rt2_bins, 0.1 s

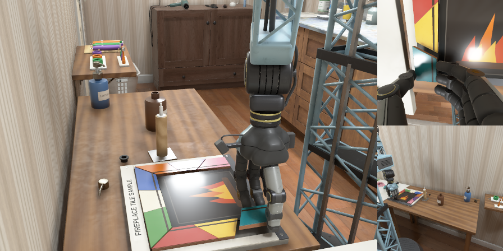R 385 134 48, 3 9 -100, -27 -96 -10, 45, tips 0 -68 178, 30 0 169, 0 0 169, -30 -2 169. Camera 825 638 514, -43 -81 -41, -89 46 1

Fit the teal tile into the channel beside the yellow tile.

0 128 128 125 128 128 128 205 128 128 128 128 128 128 128 128 128 128 128 128
